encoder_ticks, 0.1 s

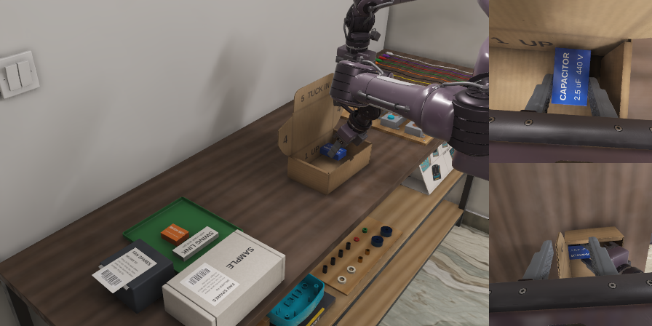R joints 120 38 -125 87 -75 24 -130, 546 -257 205, 0 0 -100, -100 8 0, 46. L joints 85 -14 -111 67 -63 -25 -13, 522 -146 38, 47 -4 -88, -8 -100 0, 44. Torso joints 748. Base. Camera -81 1070 823, 53 -66 -53, -78 -62 -1
3415,2476,621,3038,1192,2322,569,46,3015,1886,783,2810,1326,1767,1899,44,748,0,0,2048

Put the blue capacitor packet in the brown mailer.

3415,2476,621,3037,1192,2323,568,46,3001,1880,772,2794,1341,1764,1890,42,748,0,0,2048
